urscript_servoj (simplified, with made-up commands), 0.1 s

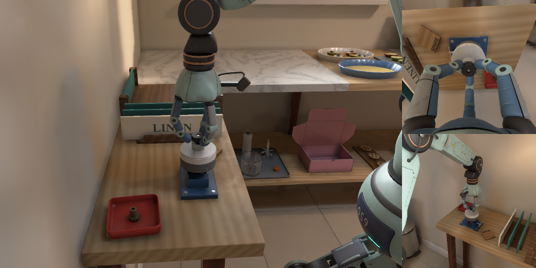R joints 6 12 100 1 57 -64, 453 -43 124, 0 0 -100, 53 85 0, 26, tips 0 -21 147, 18 10 147, -17 12 147. Torso joints 155. Base. Camera 501 572 456, -8 -88 -47, -100 8 1
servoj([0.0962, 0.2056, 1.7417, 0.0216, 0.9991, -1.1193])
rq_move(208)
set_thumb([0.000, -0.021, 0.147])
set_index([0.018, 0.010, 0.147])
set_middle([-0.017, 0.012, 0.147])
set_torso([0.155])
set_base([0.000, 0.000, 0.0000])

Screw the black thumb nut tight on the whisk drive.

servoj([0.0964, 0.2053, 1.7420, 0.0223, 0.9992, -0.6498])
rq_move(242)
set_thumb([0.000, 0.000, 0.135])
set_index([-0.008, -0.004, 0.130])
set_middle([0.007, -0.005, 0.130])
set_base([0.000, 0.000, 0.0002])
